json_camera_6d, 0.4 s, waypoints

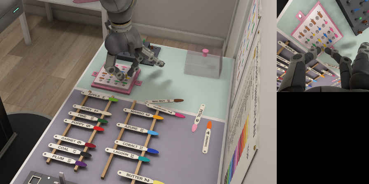R -42 -65 1077, 4 71 70, 88 -37 31, 11, tips 0 -18 176, 30 119 162, 0 16 178, -30 119 162. Base. Camera 739, 3 -73 -68
{"arm": {"position": [-0.042, -0.065, 1.077], "rotation": [-0.479, -0.603, 0.637, 0.876, -0.366, 0.313], "gripper": 0.011, "thumb": [0.000, -0.018, 0.176], "index": [0.030, 0.119, 0.162], "middle": [0.000, 0.016, 0.178], "ring": [-0.030, 0.119, 0.162]}, "base": [0.000, 0.000, 0.000]}

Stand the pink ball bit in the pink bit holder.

{"arm": {"position": [-0.045, -0.100, 1.072], "rotation": [-0.479, -0.603, 0.637, 0.876, -0.366, 0.313], "gripper": 0.011, "thumb": [0.000, -0.018, 0.176], "index": [0.030, 0.125, 0.157], "middle": [0.000, 0.016, 0.178], "ring": [-0.030, 0.125, 0.157]}, "base": [0.000, 0.000, 0.000]}
